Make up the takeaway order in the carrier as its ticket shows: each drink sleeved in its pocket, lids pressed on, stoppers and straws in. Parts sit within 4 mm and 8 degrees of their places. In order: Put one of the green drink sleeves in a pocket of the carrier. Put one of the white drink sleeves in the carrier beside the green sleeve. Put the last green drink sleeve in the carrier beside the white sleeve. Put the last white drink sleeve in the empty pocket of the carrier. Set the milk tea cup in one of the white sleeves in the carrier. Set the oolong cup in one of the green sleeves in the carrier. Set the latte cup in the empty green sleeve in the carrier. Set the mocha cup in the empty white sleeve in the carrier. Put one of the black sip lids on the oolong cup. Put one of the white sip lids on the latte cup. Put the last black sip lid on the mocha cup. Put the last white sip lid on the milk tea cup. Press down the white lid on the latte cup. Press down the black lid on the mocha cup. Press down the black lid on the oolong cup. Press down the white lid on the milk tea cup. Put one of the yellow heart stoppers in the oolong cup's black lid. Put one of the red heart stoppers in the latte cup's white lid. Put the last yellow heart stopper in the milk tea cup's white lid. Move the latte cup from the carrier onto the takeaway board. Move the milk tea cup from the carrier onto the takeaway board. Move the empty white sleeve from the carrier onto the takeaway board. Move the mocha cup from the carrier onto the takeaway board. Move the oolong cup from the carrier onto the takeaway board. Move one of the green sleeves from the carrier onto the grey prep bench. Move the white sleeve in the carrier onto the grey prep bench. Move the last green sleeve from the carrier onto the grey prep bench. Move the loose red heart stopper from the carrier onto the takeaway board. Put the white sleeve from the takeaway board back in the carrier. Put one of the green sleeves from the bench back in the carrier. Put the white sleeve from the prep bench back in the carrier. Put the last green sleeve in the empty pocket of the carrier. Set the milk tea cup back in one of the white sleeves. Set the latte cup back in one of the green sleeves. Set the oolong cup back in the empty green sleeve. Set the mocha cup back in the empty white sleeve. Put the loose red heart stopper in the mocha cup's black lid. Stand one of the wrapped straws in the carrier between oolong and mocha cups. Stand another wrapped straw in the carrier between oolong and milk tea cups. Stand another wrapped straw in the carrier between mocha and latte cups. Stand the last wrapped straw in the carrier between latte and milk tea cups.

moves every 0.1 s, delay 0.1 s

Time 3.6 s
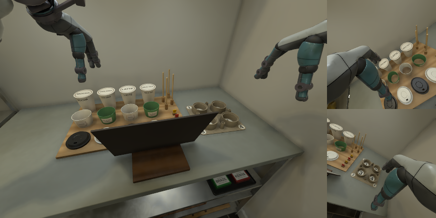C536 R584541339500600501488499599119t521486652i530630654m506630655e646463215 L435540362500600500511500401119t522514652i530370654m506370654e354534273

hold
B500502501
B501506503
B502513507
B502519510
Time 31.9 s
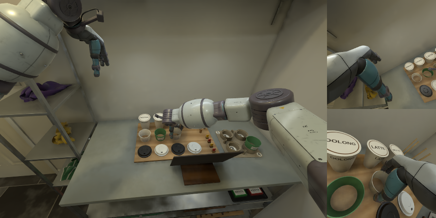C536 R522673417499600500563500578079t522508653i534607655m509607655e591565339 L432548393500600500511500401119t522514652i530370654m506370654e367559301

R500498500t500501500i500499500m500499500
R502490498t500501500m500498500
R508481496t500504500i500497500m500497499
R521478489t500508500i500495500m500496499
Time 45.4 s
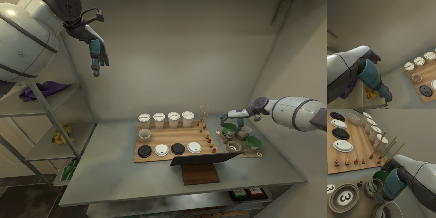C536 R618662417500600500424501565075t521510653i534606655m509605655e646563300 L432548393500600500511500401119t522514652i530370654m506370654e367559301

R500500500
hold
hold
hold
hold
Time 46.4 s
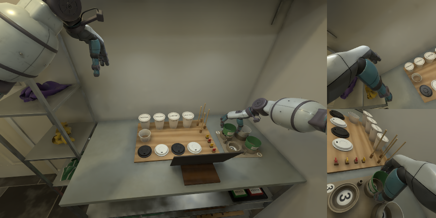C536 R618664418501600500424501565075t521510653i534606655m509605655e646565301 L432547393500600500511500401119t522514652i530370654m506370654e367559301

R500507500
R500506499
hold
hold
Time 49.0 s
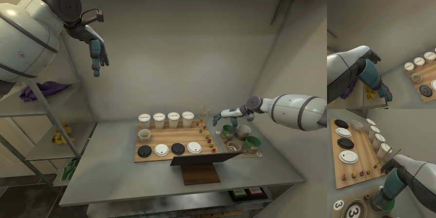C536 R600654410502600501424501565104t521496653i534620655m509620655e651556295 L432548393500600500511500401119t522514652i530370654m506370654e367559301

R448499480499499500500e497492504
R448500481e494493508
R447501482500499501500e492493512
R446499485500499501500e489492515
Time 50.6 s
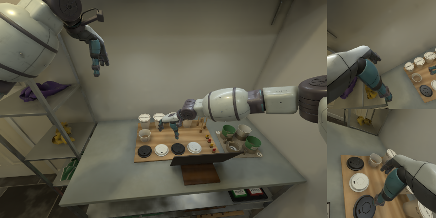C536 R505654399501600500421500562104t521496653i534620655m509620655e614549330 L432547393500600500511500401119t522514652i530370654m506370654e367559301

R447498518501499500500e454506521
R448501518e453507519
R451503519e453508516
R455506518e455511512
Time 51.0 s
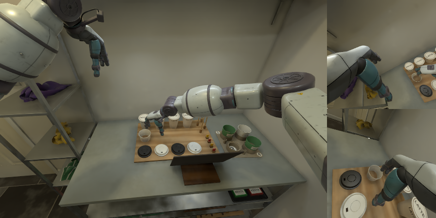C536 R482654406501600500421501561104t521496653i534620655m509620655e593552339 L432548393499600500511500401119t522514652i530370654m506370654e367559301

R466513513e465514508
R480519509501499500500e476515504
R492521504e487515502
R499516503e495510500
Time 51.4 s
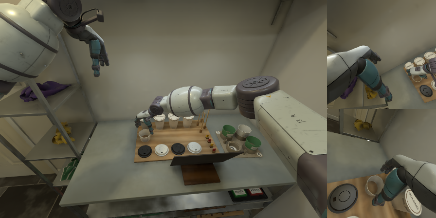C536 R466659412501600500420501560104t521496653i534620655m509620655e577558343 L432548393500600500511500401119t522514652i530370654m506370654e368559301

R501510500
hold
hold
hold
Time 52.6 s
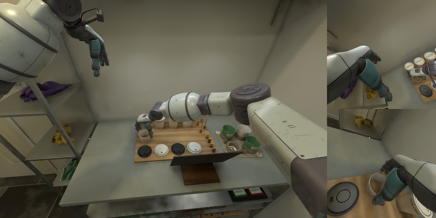C536 R466669412500600500420500560098t521499653i534617655m509617655e575564343 L432548393500600500511500401119t522514652i530370654m506370654e367559301

R500507501t500502500i500499500m500499500
Rt500506500i500498500m500498500e498498500
Rt500501500i500498500m500498500
Rt500503500i500496500m500496500
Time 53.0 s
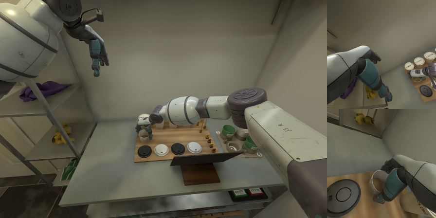C536 R466673412500600500420500560083t521506654i534610655m509610655e574567343 L432548393500600500511500401119t522514652i530370654m506370654e367559301

Ri500499500m500498500
Rt500506500i500498500m500497500
Rt500510500i500496500m500496499
R500498500m500496499
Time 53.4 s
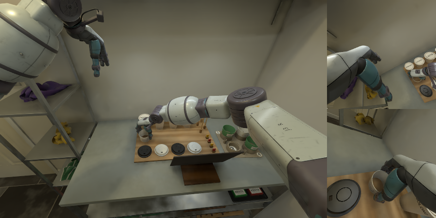C536 R466673412500600501420500560077t521509654i534607655m509607655e573566343 L432548393500600500511500401119t522514652i530370654m506370654e367559301

R500489499i499495500m500495499
R501479499t500505500i499496500m500496500
R506472499t500503500i500498500m500497500
R513472496t500502500m500499500e518480499
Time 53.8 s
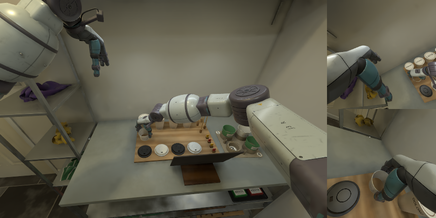C536 R466668412500600501420499560073t521512654i533606655m509605654e575563343 L432548393500600500511500401119t522514652i530370654m506370654e367559301

R527478492t500501500i500499500e529480495
R541486489499501500500e540484490
R550493486e547490486
R553497485t501500500i500500499e548493484
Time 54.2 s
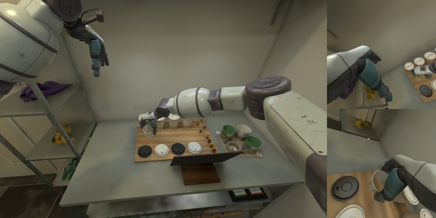C536 R477659409500600501421499561074t521511654i534606655m509605654e588556341 L432548393500600500511500401119t522514652i530370654m506370654e368559301

R554500485499501500500m499500500e547494482
R553500486e545494479
R553499487i500500501e543494477
R554499488t499500500m501500500e541494476
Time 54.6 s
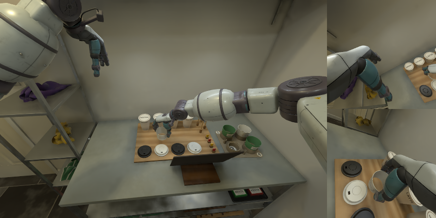C536 R500658403500600501421499562075t522510654i534606654m508605654e608553332 L432548393500600500511500401119t522514652i530370654m506370654e367559301

R554501487499501499500t499501500e540496475
R554501488e538497473
R554500490t500502500i500499500m500499500e536496472
R554499492500501500500e534496471
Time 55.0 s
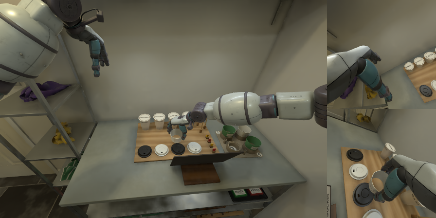C536 R524658398501600501422500562075t521510654i534606655m509605654e626551321 L432548393500600500511500401119t522514652i530370654m506370654e367559301

R554502491499501500500i500498500e533500470
R554500492i500499500e531501469
R555499493e529501469
R555500494500501500500e527502469
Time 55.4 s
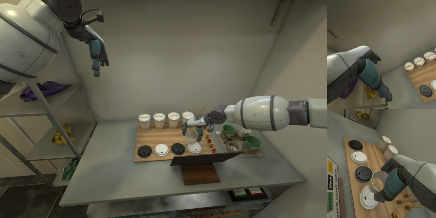C536 R548658394500600501422500563074t521511654i534606655m509605654e641550308 L432548393500600500511500401119t522514652i530370654m506370654e367559301

R555501495t501501500e524504470
R555499496499501499500
R554499497499501499500
R554501496t500501500
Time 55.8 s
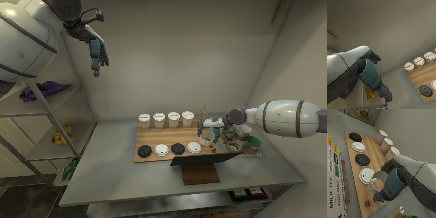C536 R573657392501600501423500564074t522510654i534606655m509605654e652551294 L432547393500600500511500401119t522514652i530370654m506370654e367559301

R555501498500501500500e515503475
R555500499e512501478
R554500499e510502480
R552500499500501499500e508502484
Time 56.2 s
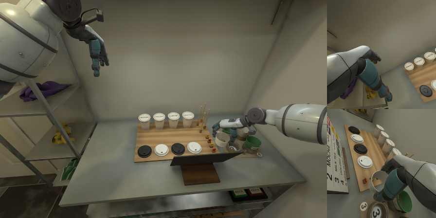C536 R597657390500600501424500565074t522510654i534606655m509605654e659553283 L432548393500600500511500401119t522514652i530370654m506370654e367559301

R545504498
R535507499
R521511500
R508513501
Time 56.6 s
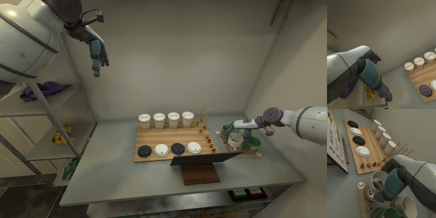C536 R616659390501600501424500565074t522510654i534606655m509605654e662555277 L432548393500600500511500401119t522514652i530370654m506370654e367559301

R501509501
hold
hold
hold
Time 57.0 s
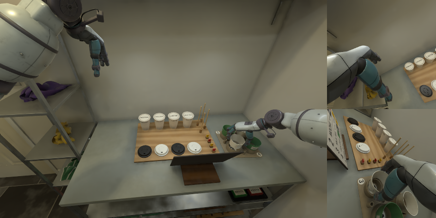C536 R619662390501600500424501565074t522510654i534606655m509605654e661556278 L432548393500600500511500401119t522514652i530370654m506370654e367559301

hold
hold
hold
R501504501498501501500
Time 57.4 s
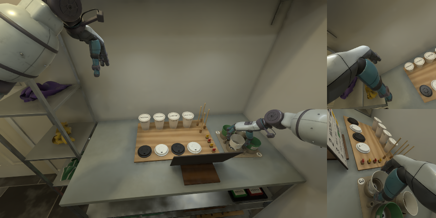C536 R619662390501600501424501565074t522510654i534606655m509605654e661556278 L432548393500600500511500401119t522514652i530370654m506370654e367559301

R501508502496501502500
R501509502
R500508502
R500507500
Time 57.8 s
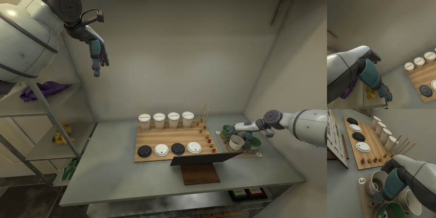C536 R619665391499600497425502566074t522510654i534606655m509605654e660558280 L432548393500600500511500401119t522514652i530370654m506370654e367559301

R500505500
R500503500
R500501500
hold
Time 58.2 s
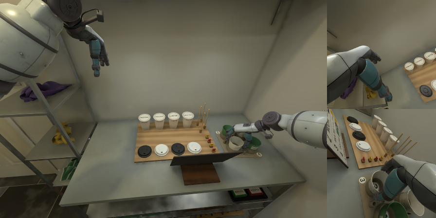C536 R619668391499600497425502566074t522510654i534606655m509605654e659559281 L432548393500600500511500401119t522514652i530370654m506370654e367559301

hold
R500501500
Rt499500500
Rt500499500i500501500m500501500
hold
Rt500499500i500502500m500502500
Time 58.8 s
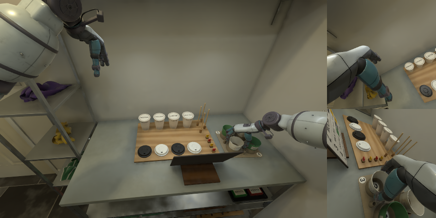C536 R619668391499600497425502566075t522510654i534606655m509605654e659559281 L432548393500600500511500401119t522514652i530370654m506370654e367559301

Rt500498500i500502500m500502500
Rt500496500i500504500m500504500
R500499500t500493500i500507500m500508500
R500490500t500490500i500509500m500510500
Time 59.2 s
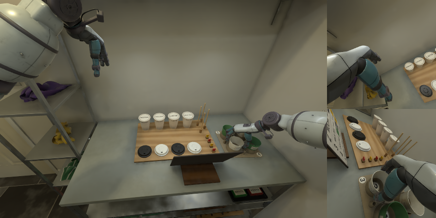C536 R619668391500600497425502566080t521508654i534608655m509607654e659559281 L432548393500600500511500401119t522514652i530370654m506370654e367559301

R499480500t500489500i500511500m500511500e503490496
R496473500t500492500m500508500e504487495
R490473500m500505500
R477480500499501500500
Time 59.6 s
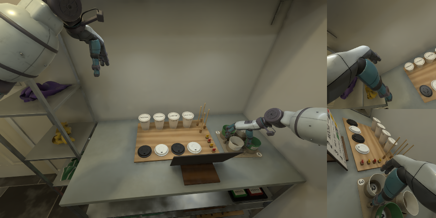C536 R618660391500600497425501566105t521496654i534621655m509620654e661555279 L432547393500600500511500401119t522514652i530370654m506370654e367559301

R463485503500502500500
R452491504500503500500
R448494505500503500500e492493516
R447495508501503500500e489492521
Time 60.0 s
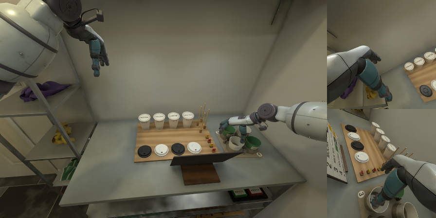C536 R604653391500600497427502568107t521494654i534622655m509622654e660553280 L432548393500600500511500401119t522514652i530370654m506370654e367559301

R449494511501503500500e486492525
R450494515501503500500e482493529
R452494520501503500500e479494532
R455494527501503500500e475494535
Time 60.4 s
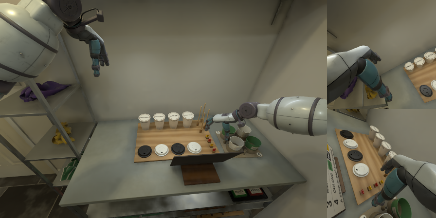C536 R581651396500600498430501572107t521494654i534622655m509622654e654550292 L432548393500600500511500401119t522514652i530370654m506370654e367559301

R459496532500503500500e471496537
R464493539501503500500e469497536
R469494542501504500500e467499535
R474495544501504500500e466502534
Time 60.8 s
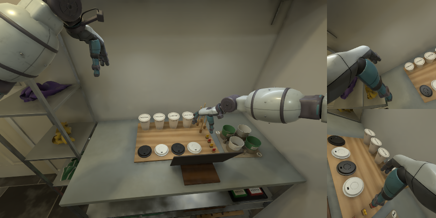C536 R563648410500600499434501575107t521494654i534622655m509622654e641548308 L432548393500600500511500401119t522514652i530370654m506370654e367559301

R478494548502503500500e465504532
R482495550502503499500e463507530
R484497549502503499500e462509528
R487501544e464511524
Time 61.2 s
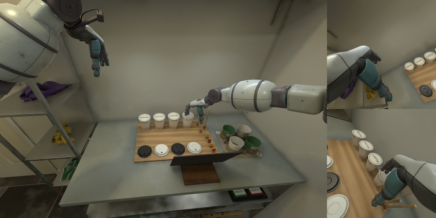C536 R552646430500600499438501578107t521494654i534622655m509622654e626550322 L432548393499600500511500401119t522514652i530370654m506370654e367559301

R491506535501502500500
R496509523
R499509512
R501507504
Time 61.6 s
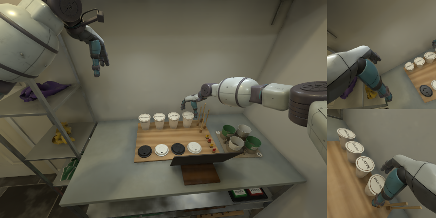C536 R548648446500600499440500580107t521494654i534622655m509622654e612555330 L432548393500600500511500401119t522514652i530370654m506370654e367559301

hold
hold
hold
hold
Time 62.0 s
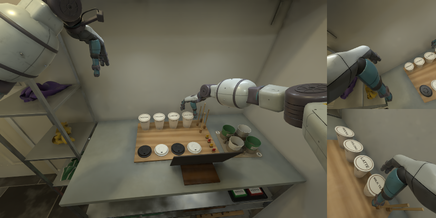C536 R547649447500600500440500580107t521494654i534622655m509622654e611557331 L432548393500600500511500401119t522514652i530370654m506370654e367559301

R500513500t500502500i500498500m500496500
R500524500501500499500t500506500i500494500m500493500
R500524500t500509500i500491500m500490500
R501514501t500510499i500490499m500490500
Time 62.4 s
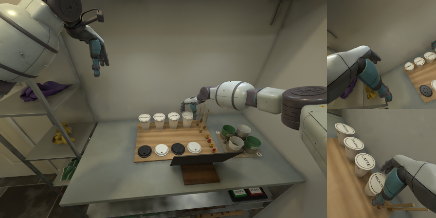C536 R547655447500600500440500580101t522497654i534619655m509618654e610560331 L432548393500600500511500401119t522514652i530370654m506370654e367559301

Rt500509499i500490499m500489500
R500502499t500509500i500491500m500495500
Rt500499500i500499500m500499500
Rt500503501i500498501m500499500
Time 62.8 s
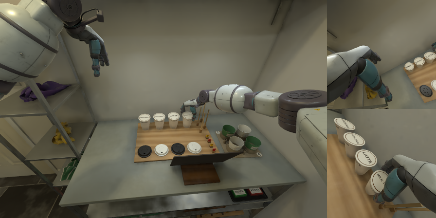C536 R548658447501600501440500580080t522507653i534608654m509607655e609562331 L432548393500600500511500401119t522514652i530370654m506370654e367559301

Rt500508500i500497500m500497499
Rt501511500i499495500m500496499
hold
R500500500t501510500i499494500m500495500
hold
R500499500
R501492497e504490499
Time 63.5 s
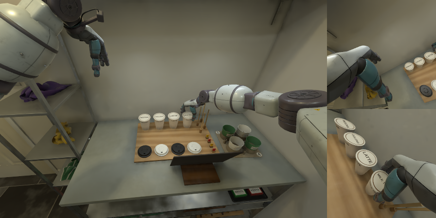C536 R548658447501600501440500580079t522508653i533607654m509607654e609562331 L432548393500600500511500401119t522514652i530370654m506370654e367559301

R502484492
R506479479500501500500
R510482463
R515485453e540473475
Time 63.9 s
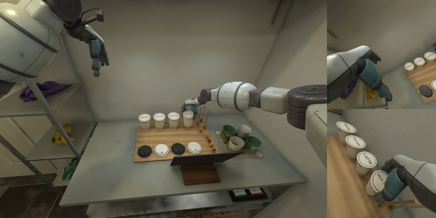C536 R549653442501600501440500580079t522508653i534608654m509607655e615556328 L432548393500600500511500401119t522514652i530370654m506370654e367559300

R517486450499501501500e540474472
R519488449e540479469
R522489451499501500500e539485466
R526489454499501500500e538490463
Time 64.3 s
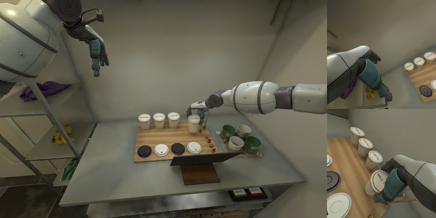C536 R556647422501600502441499581079t522508653i534608654m509607655e632545317 L432548393500600500511500401119t522514652i530370654m506370654e367559301

R530486457499501500500e536493460
R536488460498501500500e535497458
R541487466e533499457
R545489472498501500500e529502458
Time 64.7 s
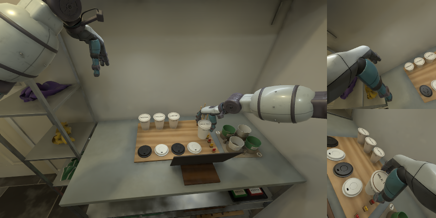C536 R569642403501600502443499582079t522508653i534608654m509607655e648542299 L432547393500600500511500401119t522514652i530370654m506370654e367559301

R547487480e526502458
R550487485499501500500e522503461
R552490488499501500500e518505466
R553489493500501500500e515504468
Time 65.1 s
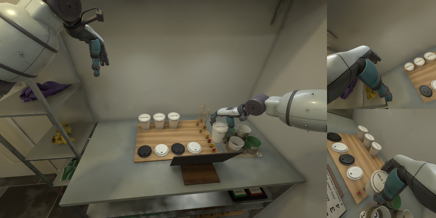C536 R590638393501600501444500583079t522508653i534608654m509607655e660543281 L432548393500600500511500401119t522514652i530370654m506370654e367559301

R552489496500501500500
R546494497
R537502497499501499500
R523505500
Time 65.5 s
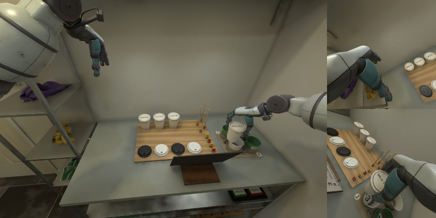C536 R612635391501600500445500583079t522508653i534608654m509607655e665545269 L432548394500600500511500401119t522514652i530370654m506370654e367559301

R512508500
R504506500
hold
hold
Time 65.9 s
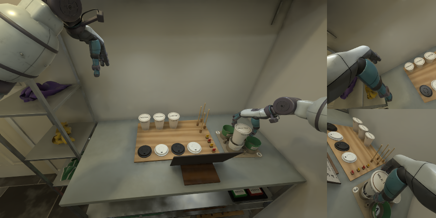C536 R619638390501600500445501584079t522508653i534608654m509607655e666546267 L432548393500600500511500401119t522514652i530370654m506370654e367559301

hold
hold
hold
R500509500502500500500
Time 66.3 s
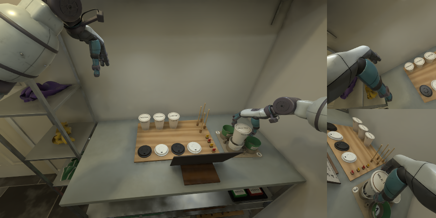C536 R619638390502600500446501584079t522508653i534608654m509607655e666546267 L432548393500600500511500401119t522514652i530370654m506370654e367559301

R500521499503500500500
R500531499
R501533500501500500500
R500531500
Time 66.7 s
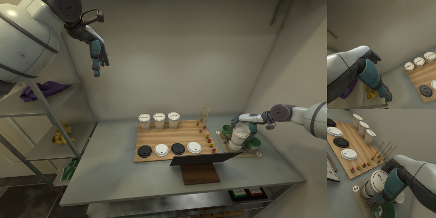C536 R619648390502600503445499584079t522508653i534608654m509607655e665548269 L432548393500600500511500401119t522514652i530370654m506370654e367559301

R500527500t499509500i500494500
R500520500
R500513499
R500505499
